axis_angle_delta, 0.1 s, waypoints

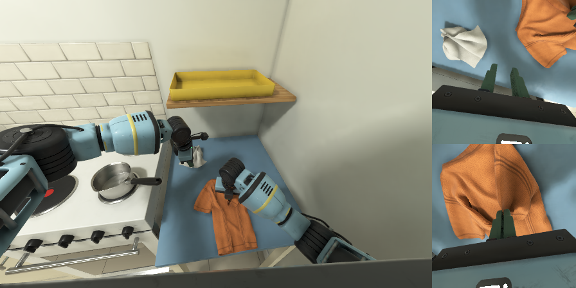R 445 -74 846, 10 1 -100, -18 -98 -3, 2. L 556 86 968, 20 -9 -97, -98 -8 -20, 28. Base. Head -3 40. Camera 102 -4 1448, 76 -4 -64, -5 -100 0

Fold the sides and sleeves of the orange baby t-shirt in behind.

right position: 0.0 0.2 0.0; rotation: 0.00 0.01 -1.00 1.0; gripper: 0.1
left position: 0.0 -0.1 -0.1
base: 0.0 0.0 0.0
